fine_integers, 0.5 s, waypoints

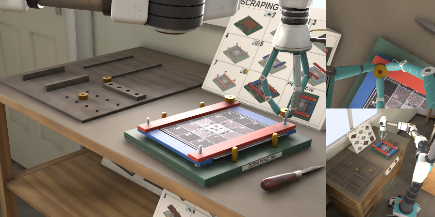R 554 -645 81, 0 0 -100, -92 39 0, 21, tips 0 -18 199, 14 8 199, -14 7 199. Base. Camera -529 -984 508, 80 49 -36, 52 -85 0
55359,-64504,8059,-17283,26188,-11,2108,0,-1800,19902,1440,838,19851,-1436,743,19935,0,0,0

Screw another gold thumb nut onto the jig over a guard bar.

55295,-64512,7511,-17214,26239,87,634,0,-511,19496,240,-262,19251,-12,-328,19335,-35,38,-9
